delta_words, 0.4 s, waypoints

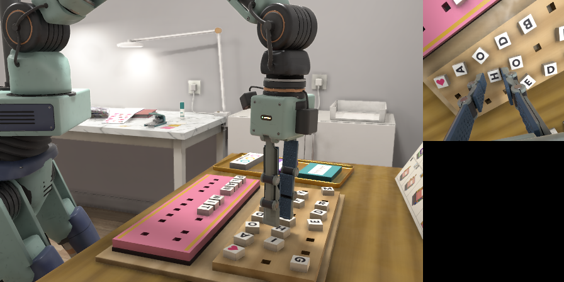R 108 240 644, -1 100 1, 64 0 77, 31. Base. Camera 307, 0 20 98, 100 0 0

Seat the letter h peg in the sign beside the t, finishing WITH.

R right 4 down 1 near 2 ccw 2 tipright 1
